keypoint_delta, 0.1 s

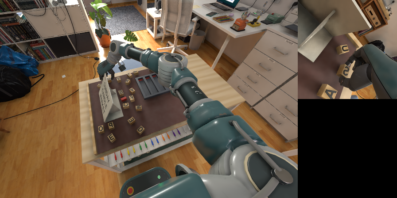R -254 517 525, -8 98 19, -92 0 -39, 17, tips 15 24 125, 15 69 126, 6 43 74, -10 41 66, -22 39 60. Base. Camera 549, 0 81 58, 100 0 0

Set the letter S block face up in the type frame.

R500498500485500494515500507t500503500i500496500m500500500r500499499l500501500 B500500500
